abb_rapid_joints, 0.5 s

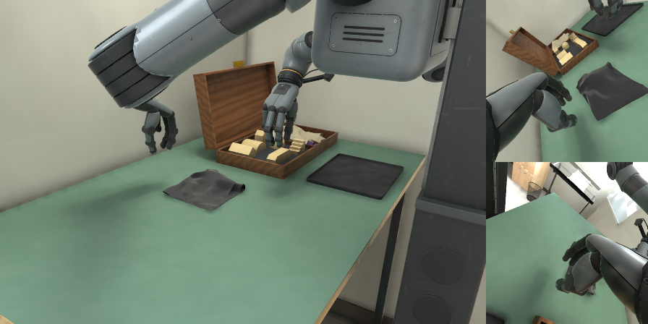R joints -18 52 -15 140 70 -74 -51, 306 -170 925, -2 1 -100, 2 100 1, 40, tips 17 19 124, 26 75 125, 6 76 125, -13 40 67. L joints 45 33 -54 86 81 -62 -46, 550 8 902, -1 0 -100, 3 100 0, 30, tips 17 -24 123, 26 -70 125, 6 -70 125, -13 -40 67. Torso joints 761. Base. Camera -128 745 1224, 48 -81 -34, -85 -52 4
T_ROB_R: MoveAbsJ [-18.5,51.7,-14.9,140.4,70.4,-73.6,-50.6], vmax, fine, tool0;
T_ROB_R: g_MoveTo 40.3;
T_ROB_R: Set_thumb [16.9,18.6,123.6];
T_ROB_R: Set_index [26.1,75.3,124.9];
T_ROB_R: Set_middle [5.6,75.5,125.0];
T_ROB_R: Set_ring [-13.1,40.3,66.5];
T_ROB_L: MoveAbsJ [45.0,33.0,-53.8,86.2,81.2,-61.8,-46.2], vmax, fine, tool0;
T_ROB_L: g_MoveTo 29.6;
T_ROB_L: Set_thumb [16.8,-23.6,123.4];
T_ROB_L: Set_index [25.6,-69.8,124.7];
T_ROB_L: Set_middle [5.6,-69.7,124.7];
T_ROB_L: Set_ring [-13.1,-40.2,66.7];
Set_torso [760.6];
Set_base [0.0,0.0,0.0];

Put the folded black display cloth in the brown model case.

T_ROB_R: MoveAbsJ [-2.3,44.7,-23.7,125.7,70.9,-73.0,-51.2], vmax, fine, tool0;
T_ROB_R: g_MoveTo 43.8;
T_ROB_R: Set_thumb [16.9,16.3,123.6];
T_ROB_R: Set_index [25.8,77.2,124.8];
T_ROB_R: Set_middle [5.6,77.1,124.7];
T_ROB_R: Set_ring [-13.3,40.2,66.6];
T_ROB_L: g_MoveTo 29.5;
T_ROB_L: Set_thumb [16.8,-23.3,123.6];
T_ROB_L: Set_index [25.4,-70.0,124.7];
T_ROB_L: Set_ring [-13.2,-40.3,66.7];
